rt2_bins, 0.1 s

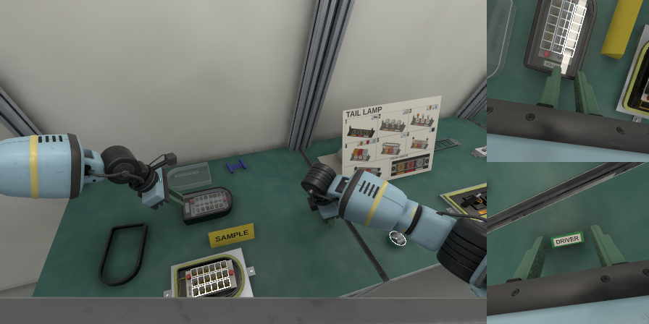R 468 -282 31, 4 -40 -92, -100 -9 0, 62. L 466 198 119, 14 -40 -91, -95 -33 -1, 20. Base. Head 0 46. Camera 112 0 650, 70 0 -72, 0 -100 0

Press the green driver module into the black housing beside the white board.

0 128 128 128 128 128 128 112 128 128 128 128 128 128 209 128 128 128 128 128
